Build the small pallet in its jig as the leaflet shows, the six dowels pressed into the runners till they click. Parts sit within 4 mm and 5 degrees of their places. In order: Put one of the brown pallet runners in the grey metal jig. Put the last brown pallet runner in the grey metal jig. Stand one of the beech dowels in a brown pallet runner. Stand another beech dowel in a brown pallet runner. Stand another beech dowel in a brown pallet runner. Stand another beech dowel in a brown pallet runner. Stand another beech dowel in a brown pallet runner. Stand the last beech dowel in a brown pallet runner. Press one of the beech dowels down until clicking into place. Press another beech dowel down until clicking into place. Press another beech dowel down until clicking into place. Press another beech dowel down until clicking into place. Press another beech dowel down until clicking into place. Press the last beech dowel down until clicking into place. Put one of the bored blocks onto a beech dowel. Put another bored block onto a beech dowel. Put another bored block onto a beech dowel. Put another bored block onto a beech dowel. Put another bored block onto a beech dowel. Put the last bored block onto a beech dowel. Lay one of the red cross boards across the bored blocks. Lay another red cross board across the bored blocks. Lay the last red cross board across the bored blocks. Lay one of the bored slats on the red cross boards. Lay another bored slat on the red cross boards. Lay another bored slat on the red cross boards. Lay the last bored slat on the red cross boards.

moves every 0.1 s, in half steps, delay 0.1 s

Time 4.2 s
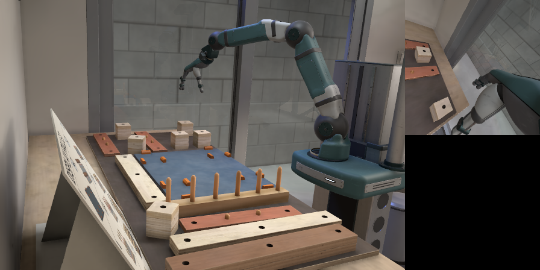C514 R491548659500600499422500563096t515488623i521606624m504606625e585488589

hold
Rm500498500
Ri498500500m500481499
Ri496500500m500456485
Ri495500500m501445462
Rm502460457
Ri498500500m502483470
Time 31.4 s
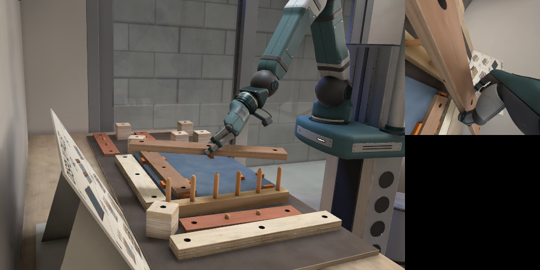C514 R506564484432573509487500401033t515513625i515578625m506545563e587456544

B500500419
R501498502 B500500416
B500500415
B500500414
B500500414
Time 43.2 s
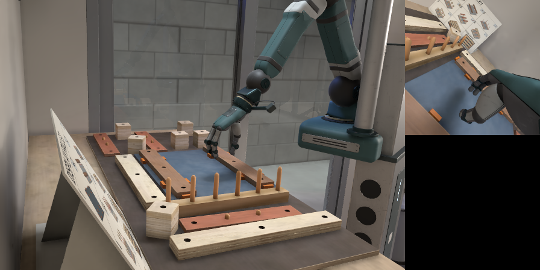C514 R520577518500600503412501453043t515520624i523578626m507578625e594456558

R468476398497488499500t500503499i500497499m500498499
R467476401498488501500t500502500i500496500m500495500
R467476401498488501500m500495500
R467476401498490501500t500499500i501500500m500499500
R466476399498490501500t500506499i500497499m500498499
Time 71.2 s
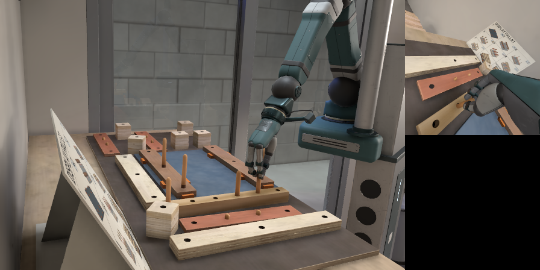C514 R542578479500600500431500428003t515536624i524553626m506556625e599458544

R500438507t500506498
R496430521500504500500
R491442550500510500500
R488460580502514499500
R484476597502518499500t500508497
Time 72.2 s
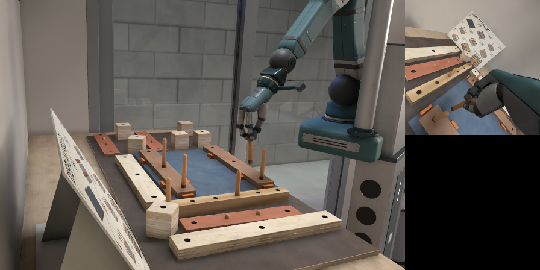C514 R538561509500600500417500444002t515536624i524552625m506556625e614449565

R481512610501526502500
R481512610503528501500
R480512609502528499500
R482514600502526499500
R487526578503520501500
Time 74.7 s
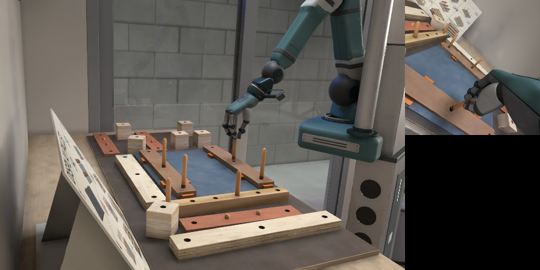C514 R532570546497600503405498470002t515536624i524552625m507556625e612449571

R502504499501496502500
R500506500
R500508500501498502500
R500510500
R500510500i499497499m499493496
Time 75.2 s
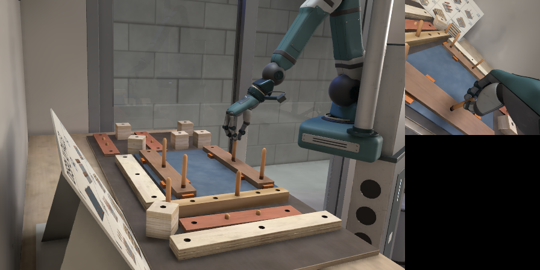C514 R532572546495600504406497467002t515536624i524552625m507556625e611449570

R500510500
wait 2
Rt500510496i500499499m500495498
hold
R502502499
R502492499
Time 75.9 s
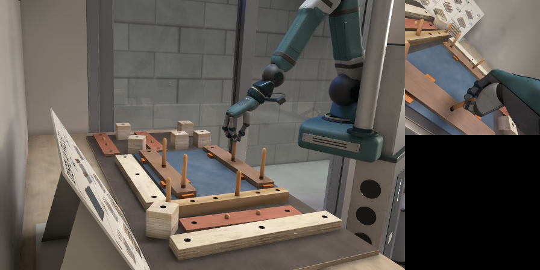C514 R532573546494600505406496467002t515536624i524552625m506555624e610449570

R503488501
R500490500
R500496500t500509497m499493497
hold
hold
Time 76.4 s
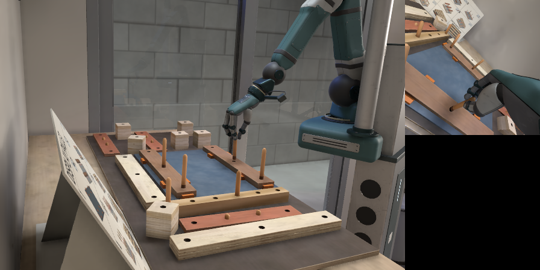C514 R532571546495600505406496467002t515537624i524552625m506556625e612449571

hold
R500502500501498502500
R500504500502496503500
R503504501
R503506501501498502500
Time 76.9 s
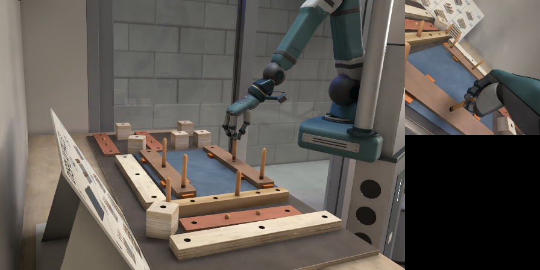C514 R532571546493600505406496466002t515537624i524552625m506556625e612449570

R500508500
R500510500
R500510500
hold
hold
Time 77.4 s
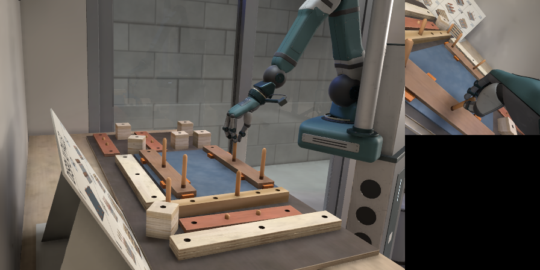C514 R532573546493600506407495465002t515537624i524552625m506556625e610449570

hold
R500504500t500504499i499499500m500497499
Rt500499500i500499500m500499500
R500502500t500498500i500502500m500502500
R500494500t500496500i501505500m500504500
R500472500t500490500i501514500m500511500
R498450497t500490500i500514500m500511500
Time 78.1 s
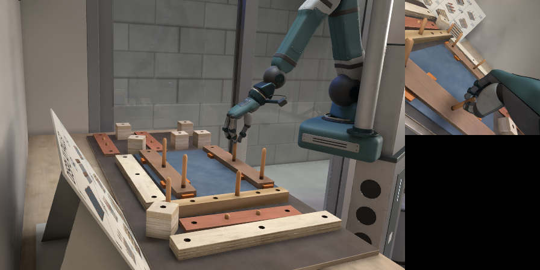C514 R532573546493600506407495465007t515534624i525554625m506558625e610449570

R490438480500496500500t500495500i499509500m500507500
R477440455499492498500
R462462427499486498500
R452486407499484498500
R448500396498484497500
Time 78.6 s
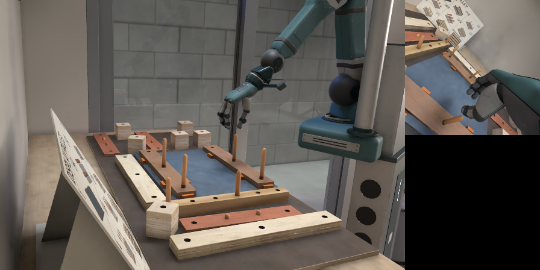C514 R528560538493600505409495460026t515526624i524567625m506568625e616448571

R447502391498486497500
R449500390496486498500
R449500390497488499500
R449502390497488499500
R449502390497490499500
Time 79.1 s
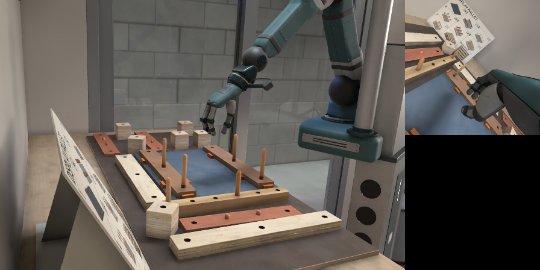C514 R514560512495600503415498448026t516526624i524567625m506568625e600453560

R450500392496492498500
R450500392497492499500
R448504393497492499500
R448508393499492498500
R448516393499494498500
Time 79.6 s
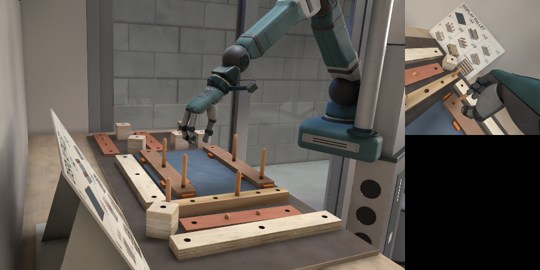C514 R500560484498600501419499441026t516526624i524567625m506568625e586464547

R450522395497496499500
R451530401497496499500
R456538410497496499500
R470550439
R485558467
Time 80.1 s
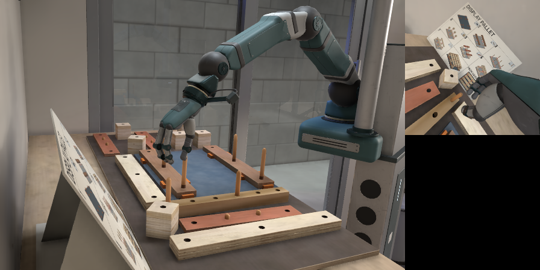C514 R487566459500600501422501437026t516526624i524567625m506568625e573484531

R495556489
R498548497
R500530500
hold
hold
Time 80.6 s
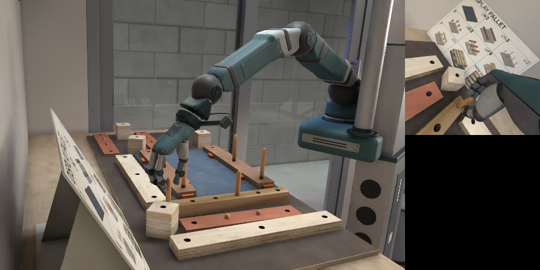C514 R485579454500600500422500437026t516526624i524567625m506568625e569493527

R500498500500500500500
hold
hold
Rt500504500i500497500m500496500
hold
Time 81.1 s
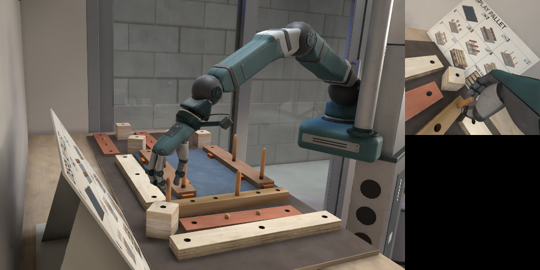C514 R485579454500600500422500437026t516526624i524567625m506568625e569493527

Rt500504500i500497500m500496500
Rt499503500i500497500m500496500
Rt499503500i500497500m500496500
Rt500503500i500497500m500496500
Rt500503500i500497500m500496500
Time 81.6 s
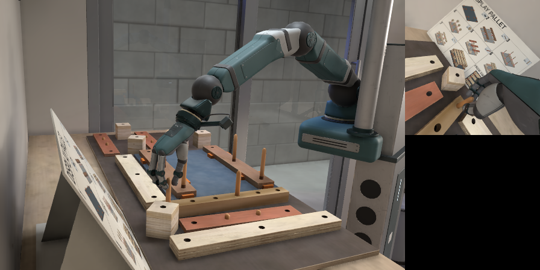C514 R485579455500600500422500437014t515532624i524562625m506561625e569493527

Rt500503500i500496500m500496500
Rt500503500m500496500
Rt500503500i500496500m500496500
Rt500503500i500496500m500495500
Rt500499500i500498500m501500500
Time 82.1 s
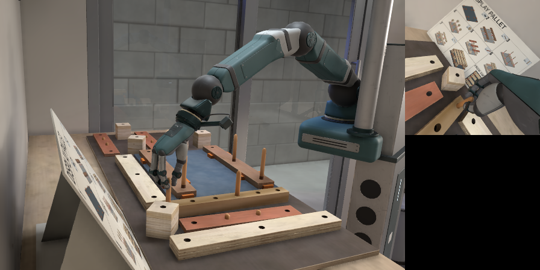C514 R485579454500600500422500437005t515536624i524557625m506555625e569493527

Rt500503499i499500500m500499499
Rt501508497i499499499m500498498
R500496500t501511497i499497499m500496498
R500476500i499496498
R499452503i499495498m500496498
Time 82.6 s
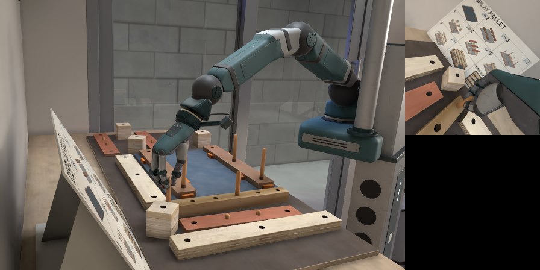C514 R485578454500600500422500437003t516538624i524558625m506554625e569493527

R497432511500502500500i499494498
R494426525500504500500
R489436554500508500500
R480450583500512500500
R475460600500514500500
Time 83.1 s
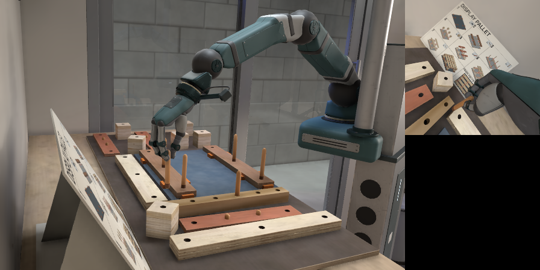C514 R484562462500600500420500440002t516538624i524557625m507554625e572484532

R474464603502516499500
R475466605502516499500
R473466606502516499500
R473466606500516500500
R472466604500518500500
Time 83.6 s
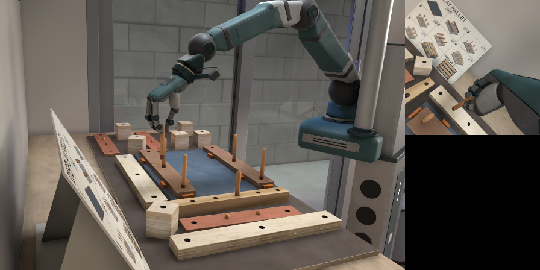C514 R477553488500600500412500452002t516538624i524557625m507554624e574473545

R473466606502518499500
R472466607502518499500
R472470607502518499500
R473478608500518500500
R474498607500518500500
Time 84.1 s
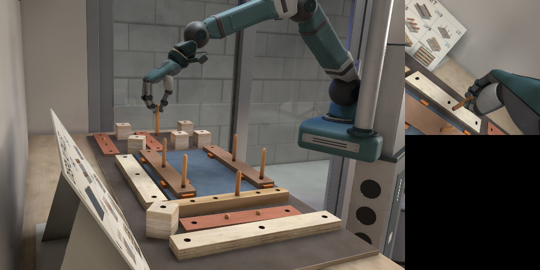C514 R470545515500600500406500467002t516538624i524557625m507554624e576467556

R473520606500518500500
R474540603500516500500
R475552600502516499500
R476554599500516500500
R477554596500516500500
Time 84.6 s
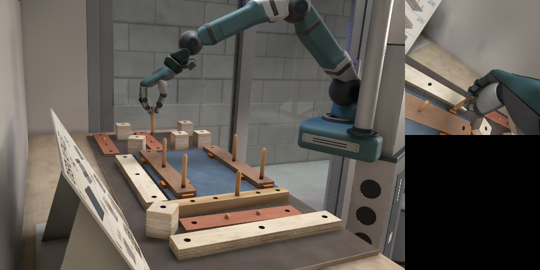C514 R464553540501600500402501482002t516538624i524557625m507554624e573468564

R478554594500516500500
R479554588501514502500
R484552566501510502500
R490548541500506500500
R495530519
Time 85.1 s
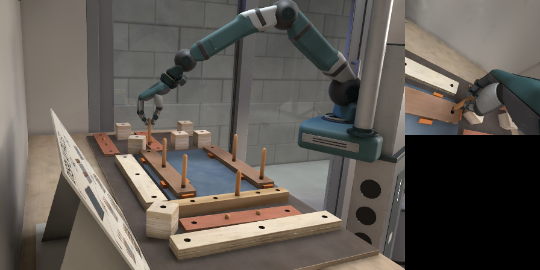C514 R459566560500600500400500494002t516538624i524557625m507554624e567473571

hold
R502500503501500502500
hold
hold
R500502500498502501500
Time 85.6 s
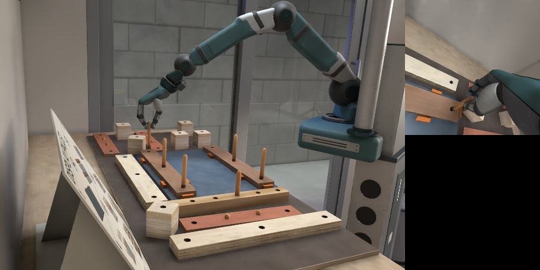C514 R459569562500600500400500495002t516538624i524557625m507554624e565474571

R501504502i498494498m499497500
R501504502499502503500
R501504502498502504500
R501504502498504504500
R501506502
